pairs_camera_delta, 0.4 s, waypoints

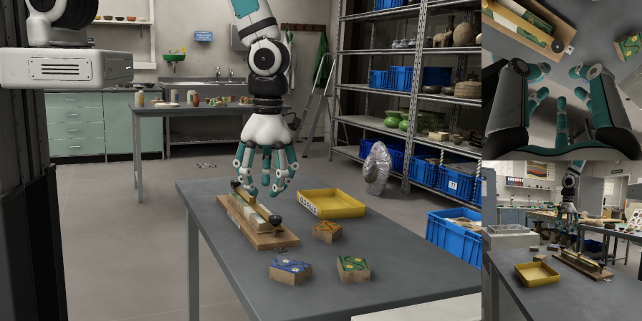R 49 51 872, -2 97 23, -11 23 -97, 55, tips 0 -42 147, 31 -10 147, 19 26 147, -19 26 147, -31 -10 147. Base. Camera 397, 2 -97 -23

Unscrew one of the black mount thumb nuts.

position x=+15 y=+7 z=+30 rotation rx=-1.0 ry=+43.5 rz=+10.1 grip=-11 thumb thumb_x=+0 thumb_y=+6 thumb_z=-1 index index_x=-2 index_y=+0 index_z=+0 middle middle_x=-1 middle_y=-1 middle_z=+0 ring ring_x=+1 ring_y=-1 ring_z=+0 little little_x=+2 little_y=+0 little_z=+0 | base forward=+0 left=+0 turn_left=+0.0
